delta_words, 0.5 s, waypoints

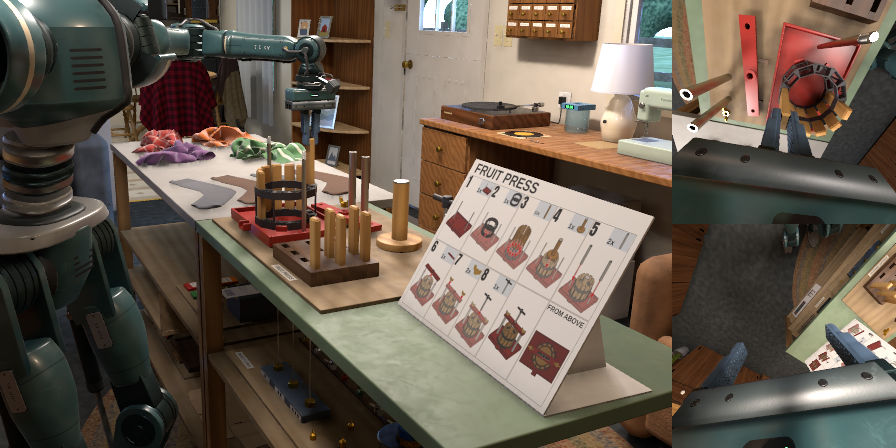R -193 -1 951, 0 100 0, 24 0 97, 110. L -58 293 1742, 0 100 1, -90 0 -43, 11. Base. Camera 519, 0 28 96, 100 -1 0

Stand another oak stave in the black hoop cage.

R right 0 L down 64 tipnear 1 close 11
